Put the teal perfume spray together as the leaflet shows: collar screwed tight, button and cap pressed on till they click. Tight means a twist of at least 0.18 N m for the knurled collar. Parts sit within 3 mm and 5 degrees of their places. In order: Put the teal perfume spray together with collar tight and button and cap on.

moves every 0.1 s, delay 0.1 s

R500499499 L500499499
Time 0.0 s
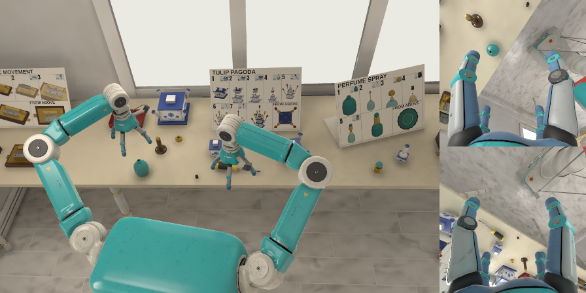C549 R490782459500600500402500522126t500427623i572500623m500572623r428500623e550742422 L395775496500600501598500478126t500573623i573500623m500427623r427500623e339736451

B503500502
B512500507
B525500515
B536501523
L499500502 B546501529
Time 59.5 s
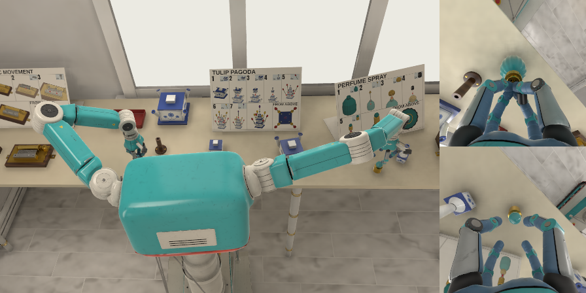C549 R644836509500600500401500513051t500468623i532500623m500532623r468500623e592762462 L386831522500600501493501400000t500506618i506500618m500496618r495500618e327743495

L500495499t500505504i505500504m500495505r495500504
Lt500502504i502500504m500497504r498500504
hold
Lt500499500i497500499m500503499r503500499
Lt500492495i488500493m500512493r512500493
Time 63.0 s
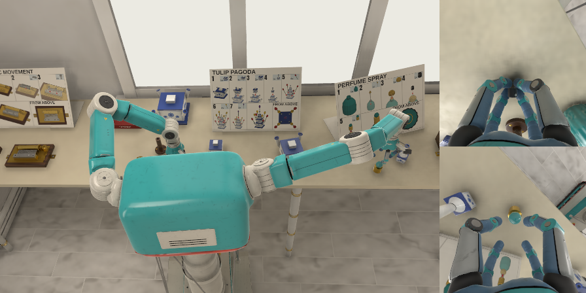C549 R644836509500600500401500513051t500468623i532500623m500532623r468500623e592762462 L424856531500600500493500400012t500513623i512500623m500488623r488500623e367759521

hold
Lm500499500
hold
hold
hold
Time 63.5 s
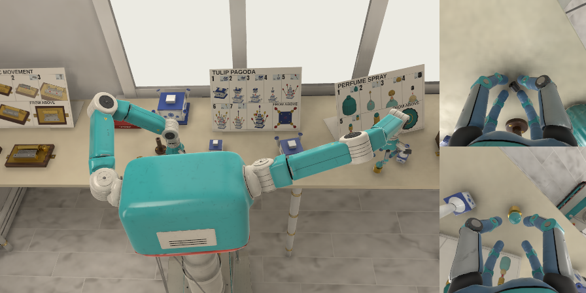C549 R644836509500600500401500513051t500468623i532500623m500532623r468500623e592762462 L425856530500600500493500400026t500520623i519500623m500480623r480500623e367759521

Lt500502500i502500500m500498500r498500500
Lt500504500i504500500m500496500r496500500
hold
hold
Lt500502500i502500500m500498500r498500500
L499491500t500506500i507500500m500493500r494500500
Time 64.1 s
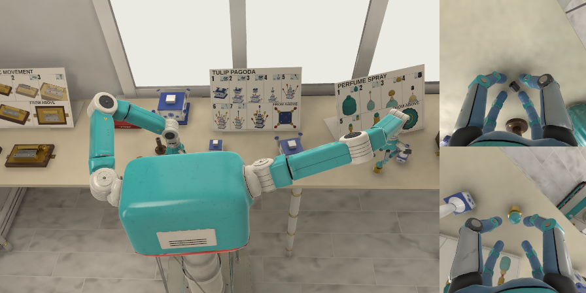C549 R644836509500600500401500513051t500468623i532500623m500532623r468500623e592762462 L425856530500600500493500400033t500524623i523500623m500477623r477500623e367759521

L499482500500499500500r494500500
L500482499500484500500e499486496
L501489499500465501500e504487497
L500494499500454501500e506491498
L500495499500450501500e505491498
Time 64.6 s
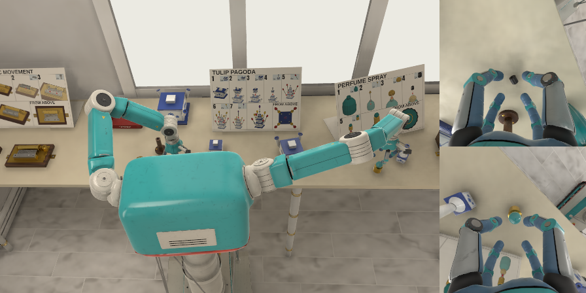C549 R644836509500600500401500513051t500468623i532500623m500532623r468500623e592762462 L424850531500600500518500402046t500530623i529500623m500470623r471500623e367754520

L500495499500449501500e506489497
L500496499500449500500
L500496500501449500500
L499495500501449501500
L499495499500449501500
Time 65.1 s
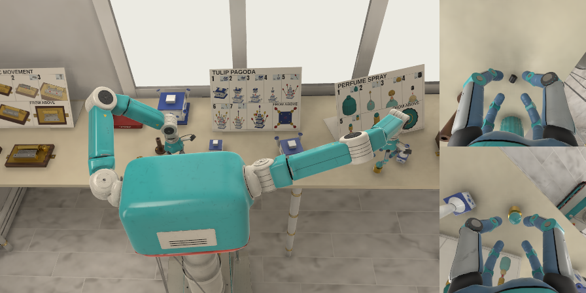C549 R644836509500600500401500513051t500468623i532500623m500532623r468500623e592763462 L424848531500600500590500457046t500530623i530500623m500470623r470500623e369749518

L499496499500448501500e509488496
L499496500500448501500e511486495
L499496500500449501500
L498496499500449500500
L497497499501449500500
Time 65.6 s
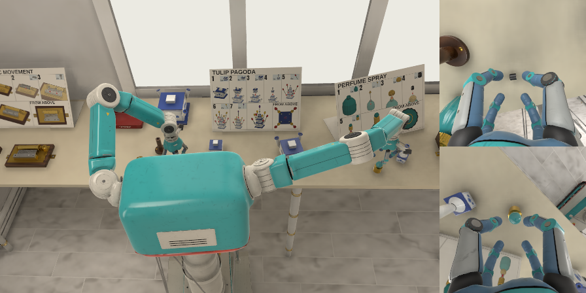C549 R644836509500600500401500513051t500468623i532500623m500532623r468500623e592762462 L424846531500600500588501548046t500530623i530500623m500470623r470500623e374742516

L497497500500449501500
L497498500500449501500e515488494
L497498500500448501500
L497498499500449501500
L496499500500449501500
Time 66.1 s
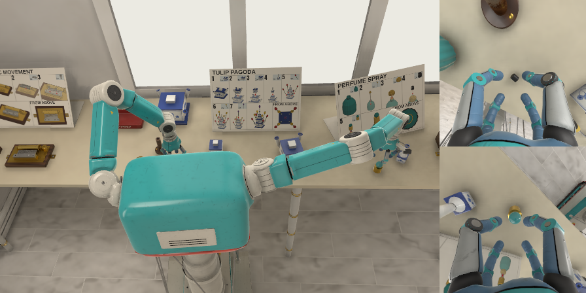C549 R644836510500600500401500513051t500468623i532500623m500532623r468500623e592762462 L422846531500600500511500599046t500530623i530500623m500470623r470500623e380736513

L495499500500450501500
L497498500500466500500
L499498499500486500500
hold
hold
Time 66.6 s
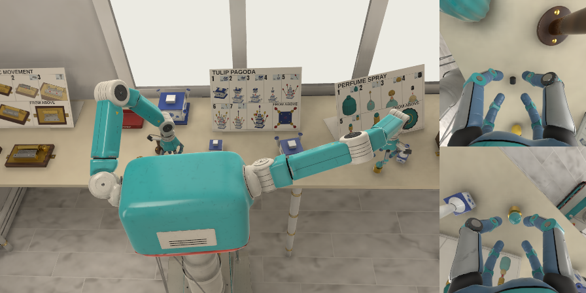C549 R644836509500600500401500513051t500468623i532500623m500532623r468500623e592762462 L421846531500600500445501584046t500530623i530500623m500470623r470500623e386732510

L501508500501502500500t500497500i497500500m500503500r502500500
L502516500501503500500t500496499i495500499m500505499r504500499
L502518500t500493498i490500497m500510497r510500498
L501515500t500498499i497500499m500503499r502500499
L500512499t500501501i502500501m500498501r499500501
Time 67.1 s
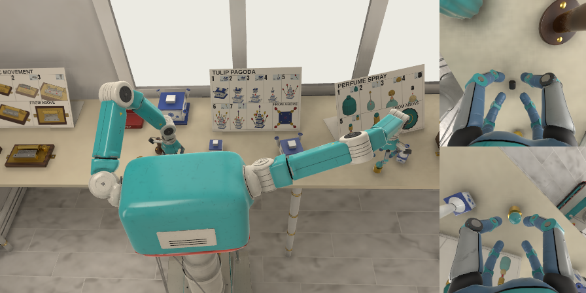C549 R644836510500600500401500513051t500468623i532500623m500532623r468500623e592762462 L421851531500600500447500585037t500525622i525500622m500475622r475500622e389735512

L500509499
Lt500502501
Li501500500m500499500
L500499500
Lt500491500i491500500m500509500r508500500
Lt500488500i488500500m500512500r512500500
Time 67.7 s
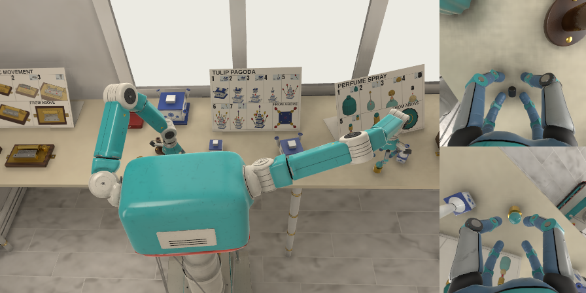C549 R644836509500600500401500513051t500468623i532500623m500532623r468500623e592762462 L421856531500600500447500585040t500527623i527500623m500473623r474500623e391738513

Lt500488500i488500500m500512500r512500500
Lt500496498i494500497m500506497r507500497
Lt500494497i490500495m500510495r511500495
Lt500493496i489500494m500513493r513500493
hold
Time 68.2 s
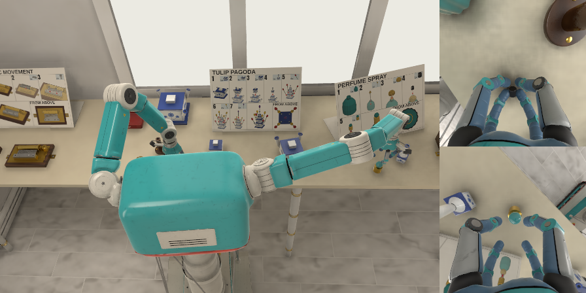C549 R644836509500600500401500513051t500468623i532500623m500532623r468500623e592762462 L421856531500600500447500585016t500514622i513500621m500484622r484500622e391738513

hold
Li498500499
Lt500504502i506500503m500503499r503500499
hold
Lt500502501i503500502m500505498r505500498
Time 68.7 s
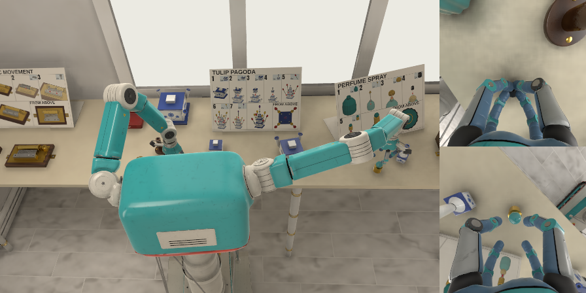C549 R644836509500600500401500513051t500468623i532500623m500532623r468500623e592762462 L421856531500600500447500585012t500510620i507500619m500484622r485500622e391738513

Lt500497498i496500498m500511495r511500495
Lt500495497i493500496m500513494r512500494
Lt500496498m500512494r512500494
Li497500498
Lt500502501i502500501m500508496r508500496
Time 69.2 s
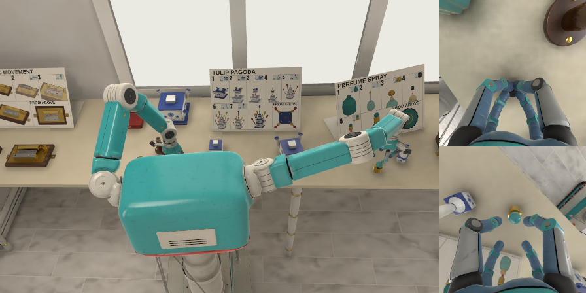C549 R644836509500600500401500513051t500468623i532500623m500532623r468500623e592762462 L421856531500600500447500585010t500508619i507500618m500485622r485500622e391738513

Lt500505502i506500503m500503499r503500499
Lt500504502
Lt500499500i499500500m500508496r508500496
Lt500495498i493500497m500513494r513500494
hold
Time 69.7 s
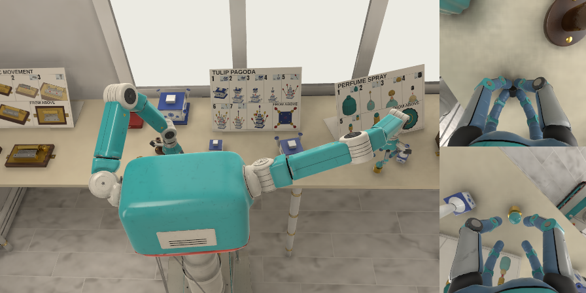C549 R644836509500600500401500513051t500468623i532500623m500532623r468500623e592762462 L421856531500600500447500585014t500512621i511500620m500484623r484500623e391738513

Lm500512494r512500494
Lt500501500i501500500m500508496r508500496
Lt500504502i506500503m500503499r503500499
hold
Lt500499500i500500499m500508496r508500496
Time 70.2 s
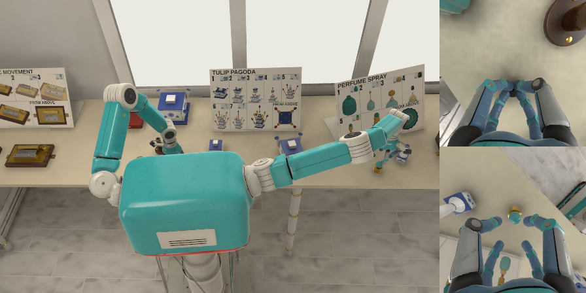C549 R644836509500600500401500513051t500468623i532500623m500532623r468500623e592762462 L421856531500600500447500585012t500510620i508500620m500484622r485500623e391738513

Lt500495498i493500496m500513494r513500494
Li493500496
Lt500498498i496500498m500512494r512500494
Lt500502500i501500501m500508496r508500496
Lt500505502i506500503m500503499r503500499
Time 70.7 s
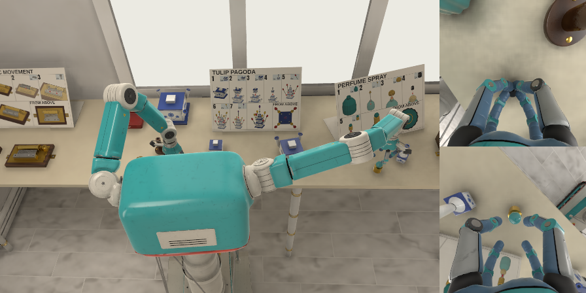C549 R644836509500600500401500513051t500468623i532500623m500532623r468500623e592762462 L421856531500600500447500585010t500508620i506500618m500485622r485500623e391738513

Lt500504502
Lt500499500i500500499m500508496r508500496
Lt500495497i493500496m500513493r513500493
Lm500512494
Li496500498r512500494
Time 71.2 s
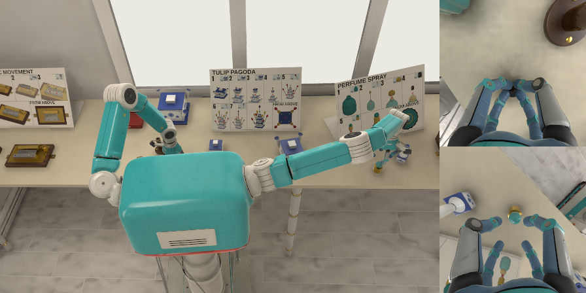C549 R644836509500600500401500513051t500468623i532500623m500532623r468500623e592762462 L421856531500600500447500585012t500510620i508500619m500485622r485500622e391738513

Lt500501501i502500501m500508497r507500497
Lt500504502i506500503m500503499r503500499
Lt500504502
Lt500499500i499500500m500508496r508500496
Lt500495498i493500497m500513494r512500494
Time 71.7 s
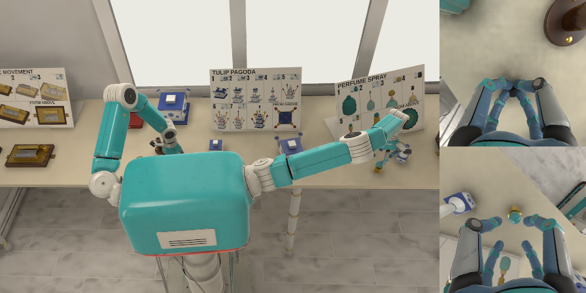C549 R644836509500600500401500513051t500468623i532500623m500532623r468500623e592762462 L421856531500600500447500585014t500512621i510500620m500484623r484500623e391738513

Lr512500494
hold
Lt500502501i501500501m500507497r508500497
Lt500505502i506500503m500503499r503500499
hold
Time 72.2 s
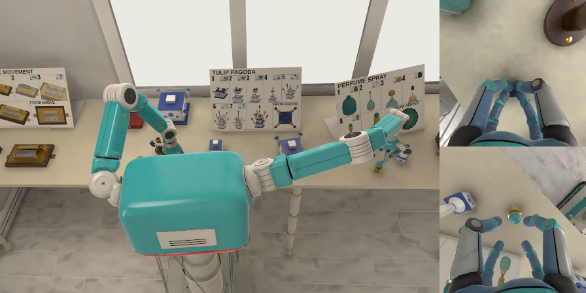C549 R644836509500600500401500513051t500468623i532500623m500532623r468500623e592762462 L421856531500600500447500585011t500509620i507500619m500485622r485500622e391738513

Lt500499499i500500499m500508496r508500496
Lt500495498i493500496m500512494r513500494
Lt500495498i493500496m500512494
Li496500498r512500494
Lt500501501i502500501m500508497r507500497
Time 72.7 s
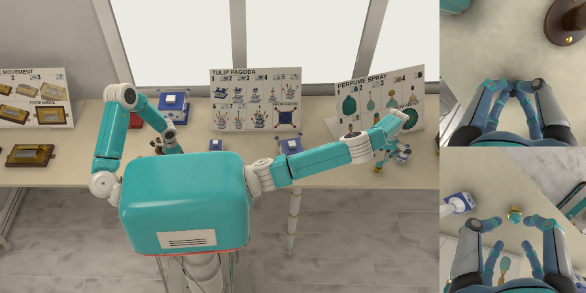C549 R644836509500600500401500513051t500468623i532500623m500532623r468500623e592762462 L421856531500600500447500585011t500509620i507500618m500485622r485500622e391738513

Lt500504502i506500503m500503499r503500499
hold
Lt500500499i499500499m500508496r508500496
Lt500496497i493500496m500513493r512500493
L500491499m500513494
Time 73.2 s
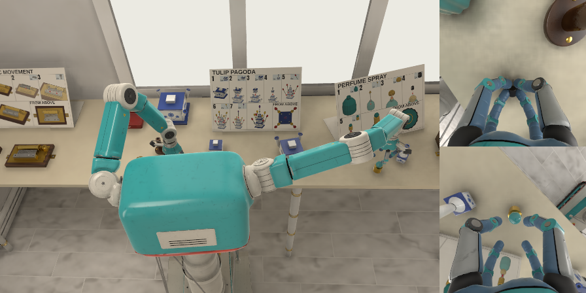C549 R644836509500600500401500513051t500468623i532500623m500532623r468500623e592762462 L421856531500600500447500585014t500512621i511500621m500484623r485500623e391738513

L500479499i496500498m500512494r511500494
L500466499
L500457499t500504502i506500503m500504499r503500499
L500452500
L500450500t500502501i503500501m500506497r505500498
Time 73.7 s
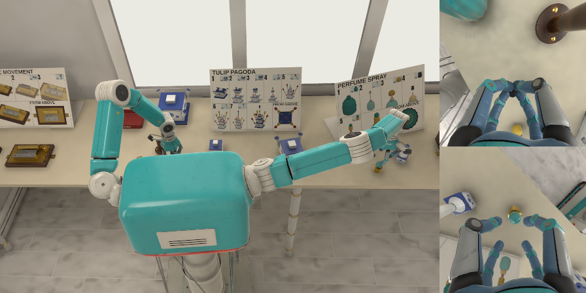C549 R644836509500600500401500513051t500468623i532500623m500532623r468500623e592762462 L421843531500600501447500585012t500510620i507500619m500484622r485500622e386730509

L500450499t500497499i496500498m500511495r510500495
L500451499t500495498i493500497m500513494r512500494
L500456500m500512494
L500462500
L499476496497496499500t500501501i502500501m500508497r508500497
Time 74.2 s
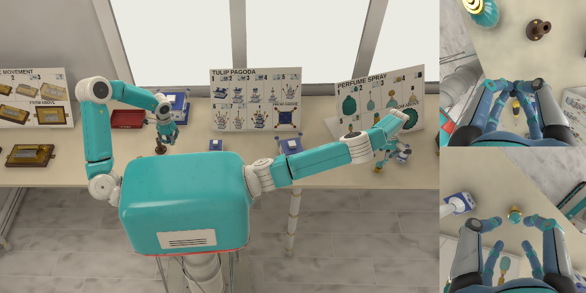C549 R644836509500600500401500513051t500468623i532500623m500532623r468500623e592762462 L421817531500600501447500585010t500509620i506500619m500485622r485500622e375718498

L498495490491489495500t500504502i506500503m500503499r503500499
L496508486486482492500
L495511482482477490500t500500499i500500499m500508496r508500496
L495509480479474490500t500496498i493500496m500513494r512500494
L496508479477472490500r512500494
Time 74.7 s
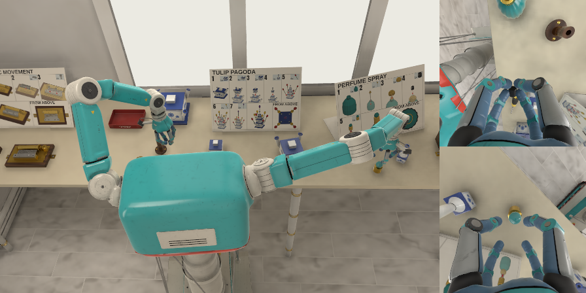C549 R644836510500600500401500513051t500468623i532500623m500532623r468500623e592762462 L420815525513598484430521568014t500512621i511500621m500484623r485500623e365720499

L496506480475470490500i496500498m500512494
L496504481472468491500
L496501482470466491500t500504502i506500503m500503499r503500499
L495499485468466491500
L494497489466466492500t500502501i503500502m500505498r506500498
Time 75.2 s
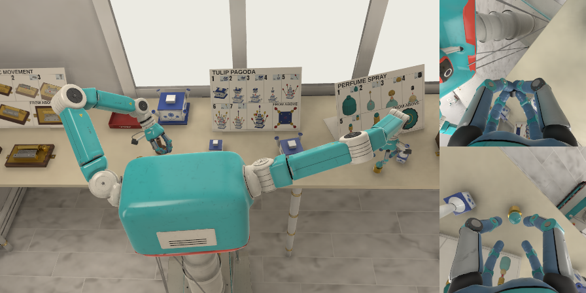C549 R644836509500600500401500513051t500468623i532500623m500532623r468500623e592762462 L419818514548577457415553501011t500510620i507500619m500485623r485500622e347732502

L492495493464466492500t500497498i496500498m500511495r511500495e459534492
L490494497464467492500t500495497i493500496m500512494r513500494e459533487
L487494501463468492500t500496498r512500494e460533482
L484495504463469492500m500512494e463531478
L481496506463470492500t500502501i501500501m500508496r507500496e467527475
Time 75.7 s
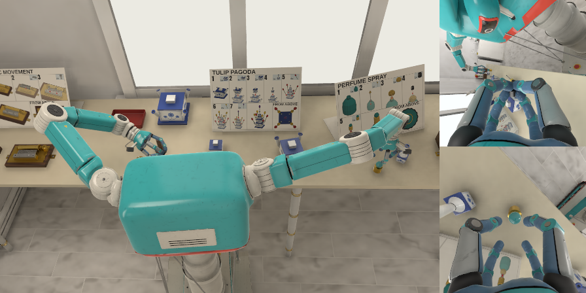C549 R644836509500600500401500513051t500468623i532500623m500532623r468500623e592762462 L415815511585537462449537422010t500508619i507500618m500485623r486500622e326749497

L478497508463471492500t500505502i506500503m500503498r503500499e470525472
L476499509464473492500t500504502
L473501510467475491500t500499500i499500500m500508496r508500496
L472503510469476491500t500495498i493500497m500513494r512500494
L471504508471477491500i493500496
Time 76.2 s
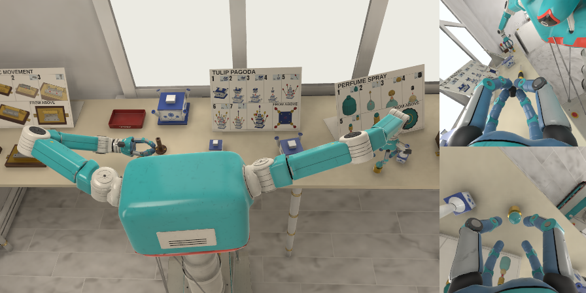C549 R644836509500600500401500513051t500468623i532500623m500532623r468500623e592762462 L403814517600507498499478402015t500512621i511500621m500484622r485500623e311760482

L472505506474480491500e486508472
L473506505477482492500t500501501i501500501m500508497r507500497e489508474
L475506504480484493500t500504502i506500503m500503499r503500499
L482503503486489494500
L492501501494495497500t500500499i500500499m500508496r508500496
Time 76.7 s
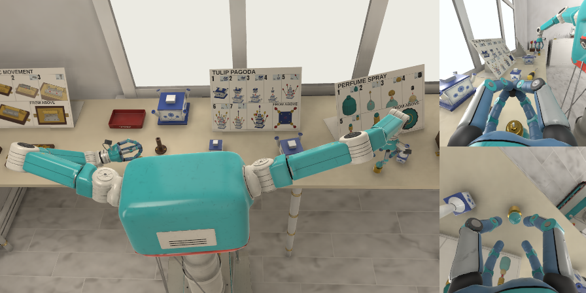C549 R644836509500600500401500513051t500468623i532500623m500532623r468500623e592762462 L388817521594499533525434429013t500510621i508500620m500484623r485500622e304764467

Lt500495497i494500496m500513494r512500494
Li493500496r512500494
L500499499500500500500t500497499i496500498m500512494
hold
Lt500504502i504500503m500504498r504500498
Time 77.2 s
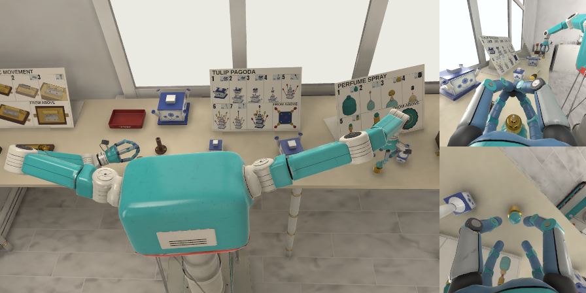C549 R644836509500600500401500513051t500468623i532500623m500532623r468500623e592762462 L385818522593498538526430434010t500508619i507500618m500485622r485500622e304764466

Lt500505502i506500503m500503499r503500499 E512498
E539493
Li503500501 E572488
E597484
E604483
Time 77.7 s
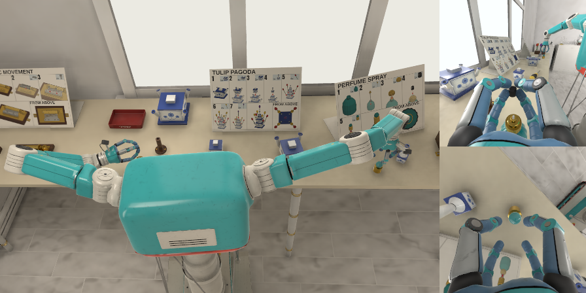C549 R644836509500600500401500513051t500468623i532500623m500532623r468500623e592762462 L385818522593498538526430434016t500513622i512500621m500484623r484500623e304764466

E590485
E558490
hold
hold
hold
